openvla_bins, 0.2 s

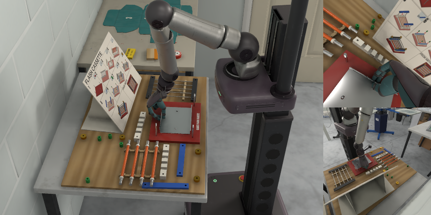R -4 41 2016, 33 77 55, -93 18 31, 5, tips 15 36 124, 24 55 125, 6 58 124, -10 43 56, -22 41 51. Base. Camera 1345, -1 -78 -63

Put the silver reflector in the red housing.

128 128 128 128 128 128 26 128 128 128 128 128 128 128 127 128 128 128 128 128 128 128 128 128 128
